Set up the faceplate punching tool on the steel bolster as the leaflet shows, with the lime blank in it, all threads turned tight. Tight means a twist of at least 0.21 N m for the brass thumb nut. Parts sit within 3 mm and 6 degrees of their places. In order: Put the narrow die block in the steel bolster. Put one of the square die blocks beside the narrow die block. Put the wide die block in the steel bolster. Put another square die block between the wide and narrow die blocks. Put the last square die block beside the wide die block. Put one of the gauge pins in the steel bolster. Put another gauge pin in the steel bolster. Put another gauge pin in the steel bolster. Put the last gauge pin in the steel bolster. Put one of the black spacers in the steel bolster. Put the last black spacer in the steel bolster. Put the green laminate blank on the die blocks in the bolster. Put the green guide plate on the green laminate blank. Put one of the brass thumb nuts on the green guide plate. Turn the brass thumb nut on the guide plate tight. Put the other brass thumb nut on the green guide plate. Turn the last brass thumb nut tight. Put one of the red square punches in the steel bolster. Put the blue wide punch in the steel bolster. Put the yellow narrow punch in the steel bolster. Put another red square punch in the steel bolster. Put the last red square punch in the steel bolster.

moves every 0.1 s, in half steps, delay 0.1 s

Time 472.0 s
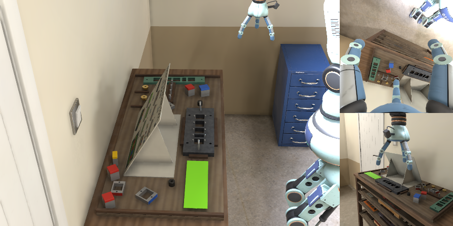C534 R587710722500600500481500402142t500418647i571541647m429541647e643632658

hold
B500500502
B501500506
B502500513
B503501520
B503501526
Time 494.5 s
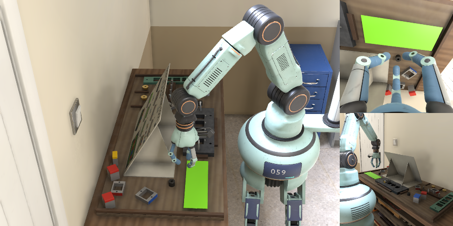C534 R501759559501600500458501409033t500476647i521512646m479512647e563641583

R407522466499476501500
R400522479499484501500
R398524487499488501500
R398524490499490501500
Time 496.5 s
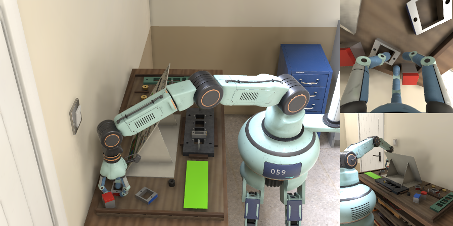C534 R441779545500600500491500400032t500476647i521512646m479512647e519694575

hold
hold
Rt500512500i490494500m511494500
R500500500
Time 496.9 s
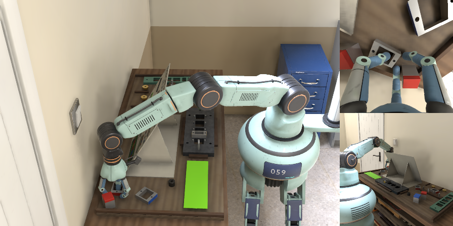C534 R441781545500600500491500400032t500476647i521512646m479512647e519694575

Rt500508500i492496500m508495499
Rt500505496i492496495m508495494
Rt500516489i481488485m519487484
Rt500525482i473482475m527482475
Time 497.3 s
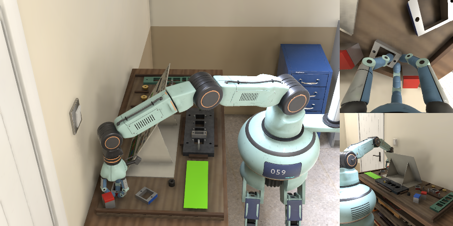C534 R441781545500600500491500400012t500484646i510508645m490508645e519694575

Rt500527482i477482479m523482479
Rt500529481i476482478m525482477
Rt500527482
hold
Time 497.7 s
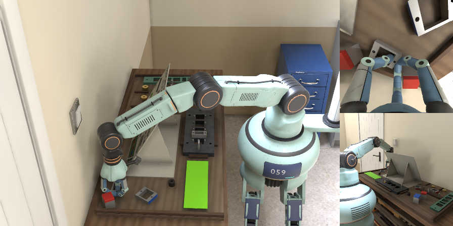C534 R441781545500600500491500400006t500485645i505507642m495507642e519694575

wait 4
R501498501
hold
R500498500
hold
R500496500
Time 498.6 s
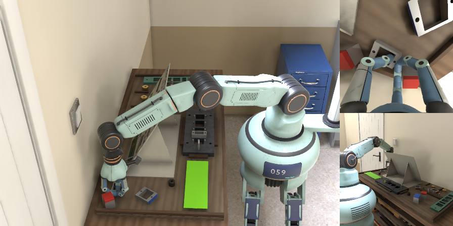C534 R441781545500600500491500400005t500485645i505507642m495507642e519694575

R500480500
R500460500
R503434500500502500500
R511416500
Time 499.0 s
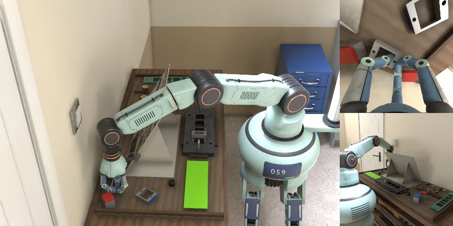C534 R441775545500600500491500400005t500485645i505507642m495507642e520692575

R535412500500508500500
R559424500500516500500
R582444499501522499500
R595464498501526499500
